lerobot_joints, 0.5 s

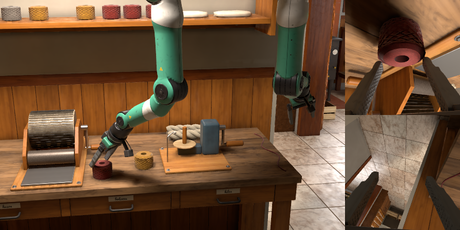R joints 33 -4 92 0 -52 -33, 328 -412 155, 50 -32 -80, 9 94 -32, 80. L joints 43 -12 74 -4 -25 6, 225 417 62, 43 44 -79, -72 70 0, 67. Torso joints 601. Base. Camera -1311 347 735, 94 -13 -31, -13 -99 0
{"right_j1.pos": 33.0, "right_j2.pos": -3.9, "right_j3.pos": 92.0, "right_j4.pos": 0.3, "right_j5.pos": -51.7, "right_j6.pos": -33.1, "right_grip.pos": 100, "left_j1.pos": 42.9, "left_j2.pos": -11.7, "left_j3.pos": 74.0, "left_j4.pos": -3.9, "left_j5.pos": -24.6, "left_j6.pos": 6.0, "left_grip.pos": 84, "t1.pos": 600.9, "forward.pos": 0.0, "left.pos": 0.0, "turn_left.pos": 0.0}

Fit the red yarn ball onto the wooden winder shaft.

{"right_j1.pos": 33.0, "right_j2.pos": -3.9, "right_j3.pos": 92.0, "right_j4.pos": 0.2, "right_j5.pos": -51.7, "right_j6.pos": -33.0, "right_grip.pos": 100, "left_j1.pos": 42.9, "left_j2.pos": -7.3, "left_j3.pos": 60.9, "left_j4.pos": -5.8, "left_j5.pos": -15.9, "left_j6.pos": 8.0, "left_grip.pos": 100, "t1.pos": 600.9, "forward.pos": 0.0, "left.pos": -0.1, "turn_left.pos": 0.0}
